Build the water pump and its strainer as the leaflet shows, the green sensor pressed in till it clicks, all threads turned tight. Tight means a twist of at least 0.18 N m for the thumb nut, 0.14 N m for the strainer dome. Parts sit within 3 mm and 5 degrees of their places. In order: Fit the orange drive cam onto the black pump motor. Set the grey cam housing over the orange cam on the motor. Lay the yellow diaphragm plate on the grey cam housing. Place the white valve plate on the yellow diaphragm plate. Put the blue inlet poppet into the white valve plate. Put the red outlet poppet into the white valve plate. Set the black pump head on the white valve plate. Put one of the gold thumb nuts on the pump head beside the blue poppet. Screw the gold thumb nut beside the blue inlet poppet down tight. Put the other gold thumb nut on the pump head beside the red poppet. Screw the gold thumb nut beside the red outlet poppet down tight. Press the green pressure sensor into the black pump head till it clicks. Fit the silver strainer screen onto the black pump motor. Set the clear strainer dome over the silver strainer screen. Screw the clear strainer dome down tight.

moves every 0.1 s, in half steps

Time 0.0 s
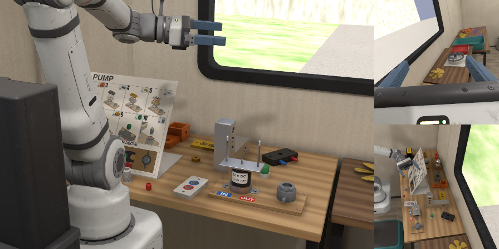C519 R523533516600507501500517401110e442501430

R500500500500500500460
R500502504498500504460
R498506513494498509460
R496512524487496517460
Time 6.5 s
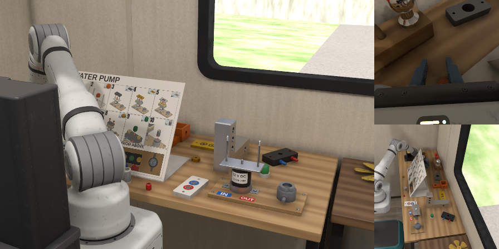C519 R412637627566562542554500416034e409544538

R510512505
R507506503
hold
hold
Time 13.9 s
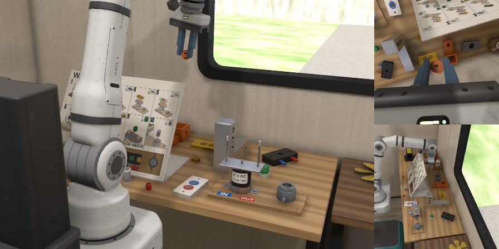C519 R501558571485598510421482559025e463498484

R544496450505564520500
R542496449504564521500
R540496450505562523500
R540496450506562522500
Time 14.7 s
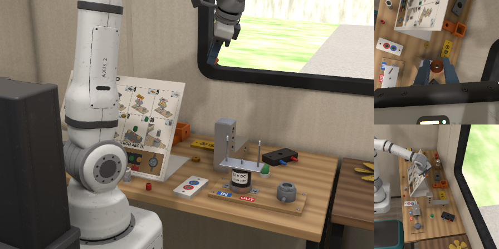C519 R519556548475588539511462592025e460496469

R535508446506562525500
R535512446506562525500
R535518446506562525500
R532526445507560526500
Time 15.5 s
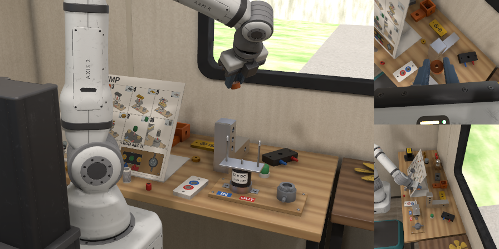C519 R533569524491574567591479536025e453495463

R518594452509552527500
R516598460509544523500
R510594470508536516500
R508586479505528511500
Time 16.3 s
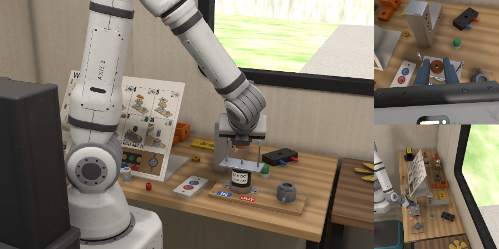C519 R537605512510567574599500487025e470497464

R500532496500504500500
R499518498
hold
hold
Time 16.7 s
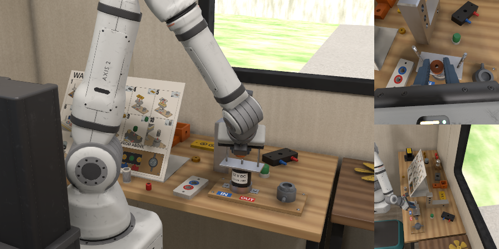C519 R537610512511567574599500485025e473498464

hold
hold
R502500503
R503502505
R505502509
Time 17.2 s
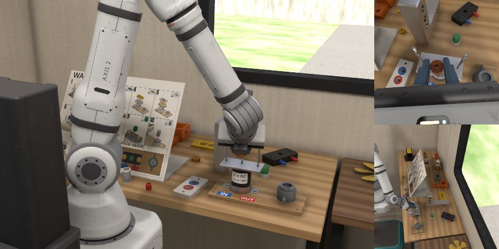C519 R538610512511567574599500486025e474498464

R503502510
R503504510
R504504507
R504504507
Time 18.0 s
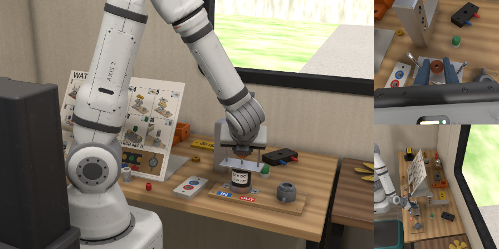C519 R539612516511567574599500486025e477499466

R501510502
R501510502
R501508502
R500508500
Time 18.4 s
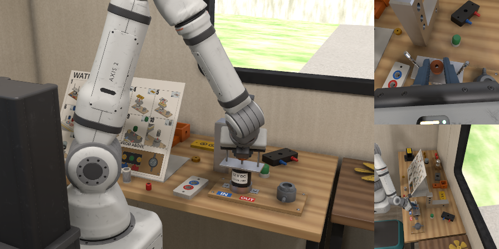C519 R540614516511567573599499486025e479499466

R499508498
R500508500
R500508500
R500508500
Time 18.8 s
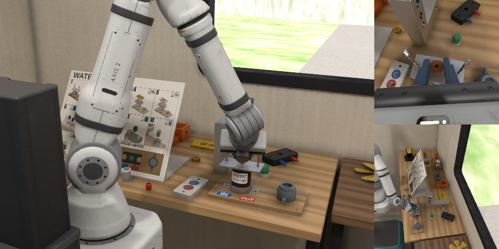C519 R540616516511567573599499486025e481500466

R500508500
R500508500
R500508500
R500506500
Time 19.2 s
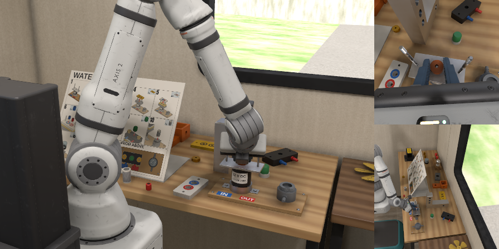C519 R540618516511567573599499486025e483500467

hold
hold
R500500500
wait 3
R500500500500500500511
hold
hold
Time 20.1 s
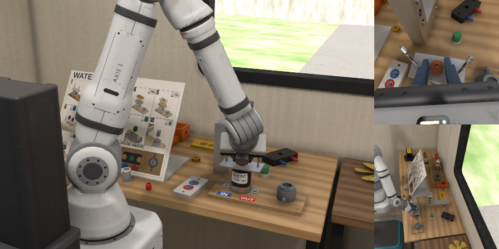C519 R540618516511567573599499486032e483500467

hold
R500496496
R498486485
R496474470
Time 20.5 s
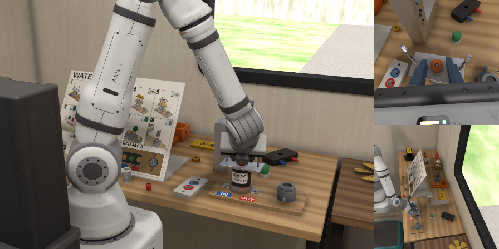C519 R539617515511567573599499486036e481500466

R493462458
R489452455501500497500
R482442471500500488500
R478442487501500483500
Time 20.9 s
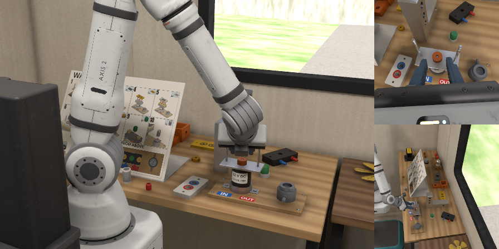C519 R538608507513566574599497486036e468497463

R476454496500500481500
R485468498499500487500
R493484500
hold
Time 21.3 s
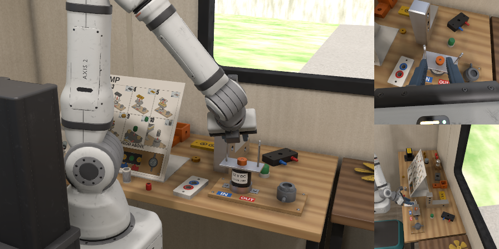C519 R533599506521565573598485485036e455495463

hold
hold
hold
R500494500e500494500
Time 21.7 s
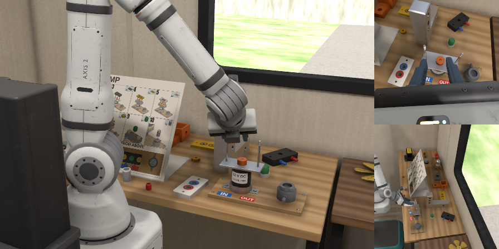C519 R533599506520565574598486486036e456495463

R500482500e500482500
R500466500e500468500
R500456500e497460499
R500450500e493458500
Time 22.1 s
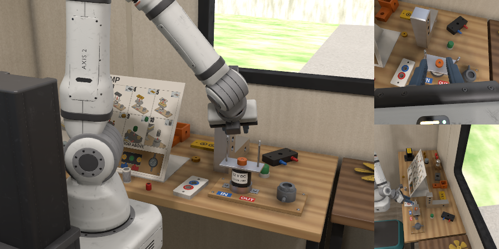C519 R533592506520565574598486486036e455489463

R500450500e493458500
R500456500e498458501
R500460500e503458501
R500460500e503458501
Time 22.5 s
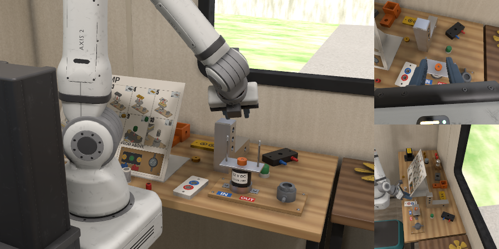C519 R533582506520565573598486486036e454480463

R500458500e502458499
R500458500e500458500
R500458500e502458499
R500464500e507458500
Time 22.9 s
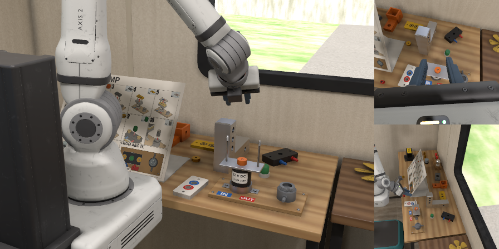C519 R533573506520565573598486486036e454471463

R500474500e513462499
hold
R500498500
hold
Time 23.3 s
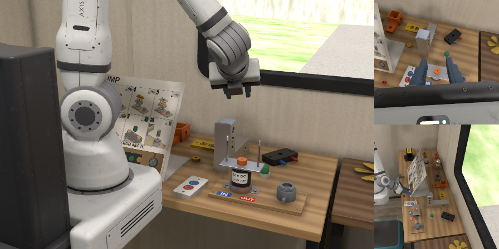C519 R533570506520565574598486486036e456466463

hold
hold
R506502517500494500540
R510508536498488501500
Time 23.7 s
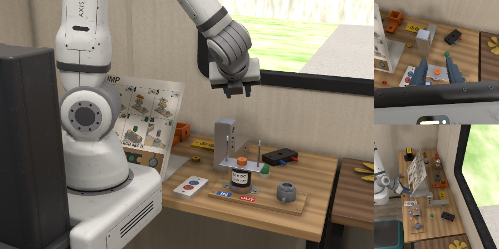C519 R534570507519565574598486487036e457466463

R514514554495484503500
R514520569494480506500
R511524587494476506500
R510530601493474504500
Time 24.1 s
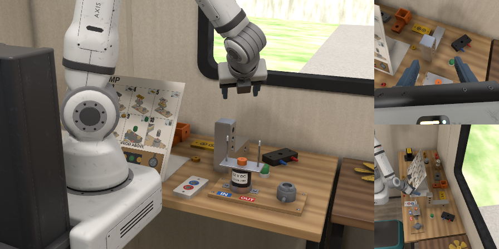C519 R536574522506568573599489502071e469468466

R501536609493472504500
R491540613493472504500
R482542614492474502500
R474542612492474502500
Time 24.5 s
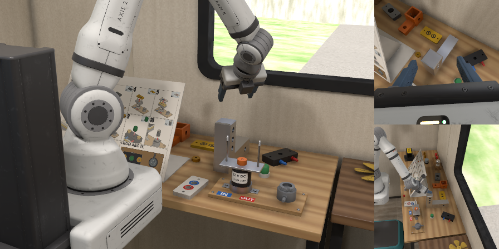C519 R535583547489573568597493524076e484473479

R466542610494474501500
R459544607494476501500
R452546602493478500500
R445548599495478499500
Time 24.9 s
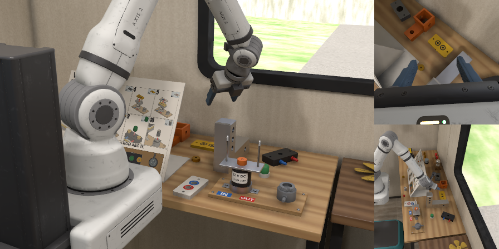C519 R526593570477576560591495541076e491480495

R439548596495478499500
R434548592496478500500
R428548586496480500500
R425550581495480499500
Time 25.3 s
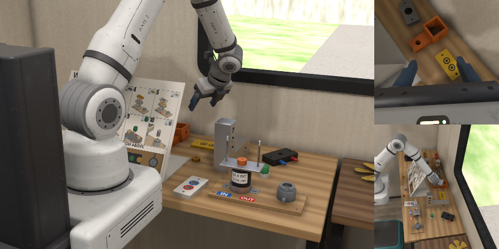C519 R512604590467579552583497556076e491488512

R420550577495480499500
R415550573496480498500
R412552567496480498500
R408552561496482498500
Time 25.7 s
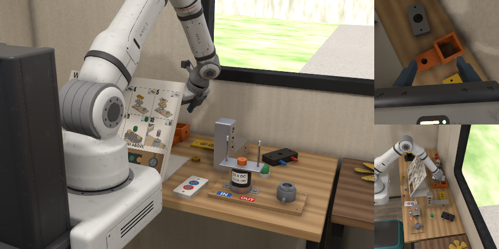C519 R493615607461582543573499568076e486498527

R411548554496484498500
R416544546496484498500
R426538536499486498500
R435534528499488498500
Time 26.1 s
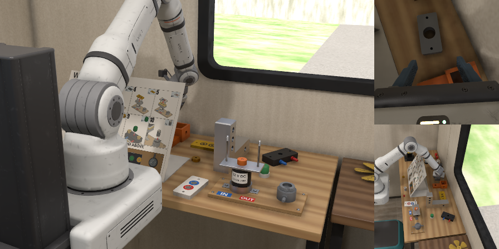C519 R475625617458583536564499576076e479506538

R449526520499492498500
R462518514500494500500
R481510507500496500500
hold
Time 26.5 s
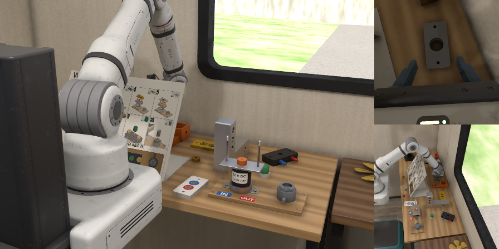C519 R466630620457584533560500580076e475510543

R500498500
hold
hold
hold
R492512507
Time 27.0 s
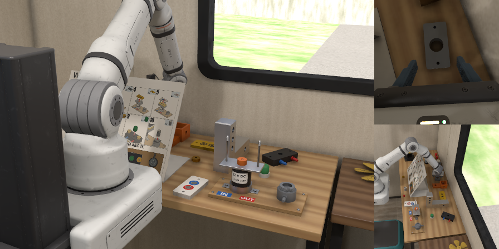C519 R466630621457584533560499580076e474510543

R484524517500498500500
R479530520
R476530519498498501500
R479526515
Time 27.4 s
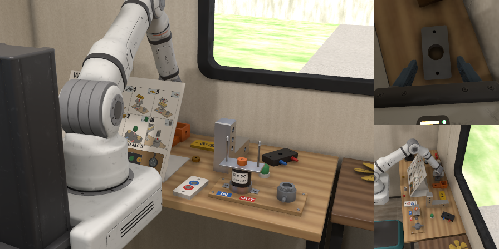C519 R461637625456584532559500581076e473516547

R482522513
R486516508
R490510506
R495506503
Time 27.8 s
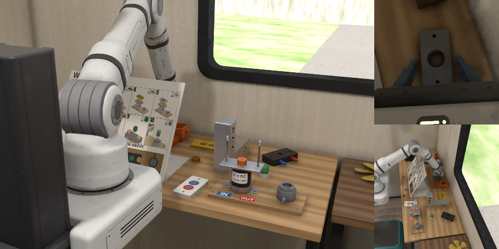C519 R459640627456584532559500581076e471519549

hold
R500500500
hold
R500498500500500500468
hold
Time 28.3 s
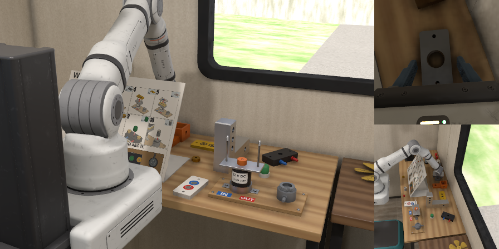C519 R459640627456584532559500581072e471520549

hold
hold
hold
hold
R500498500
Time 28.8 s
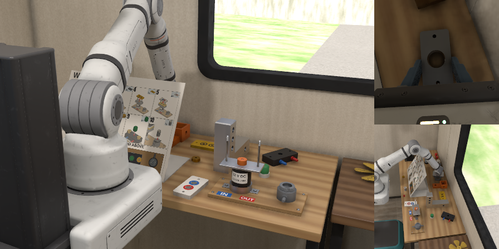C519 R459640627456584532559500581055e471520549

R500486500
R500468500
R501448497502498499500
R502430496503492498500
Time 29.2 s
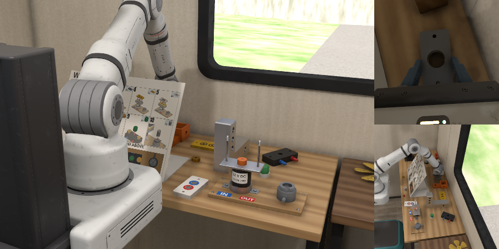C519 R459634627456584532559500581055e471515547

R509412495507480496500
R514398489511470491500
R521388480511462487500
R527386472511458484500
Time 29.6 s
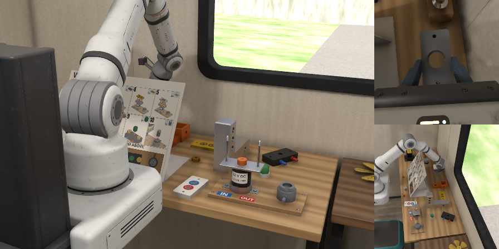C519 R462612624456585529540490591055e470503538

R533388466510458482500
R537390461509458480500
R541392456510458478500
R546396453509458476500
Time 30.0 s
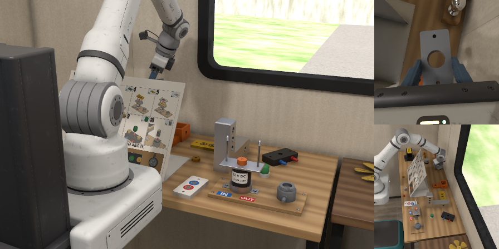C519 R470588616461589522508479597055e470490525

R552400450508456471500
R558404449509456469500
R562408448508454467500
R567412448510450466500
